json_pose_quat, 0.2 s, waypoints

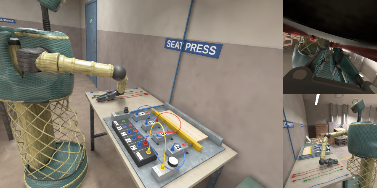R 365 193 31, -81 -52 -26, 54 -84 0, 14. Base. Camera 688 -1067 649, 6 92 -38, 99 -1 12
{"arm": {"position": [0.365, 0.193, 0.031], "rotation": [0.173, 0.761, 0.223, -0.585], "gripper": 0.014}, "base": [0.000, 0.000, 0.000]}

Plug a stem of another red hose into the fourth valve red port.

{"arm": {"position": [0.367, 0.194, 0.058], "rotation": [0.169, 0.770, 0.221, -0.575], "gripper": 0.000}}
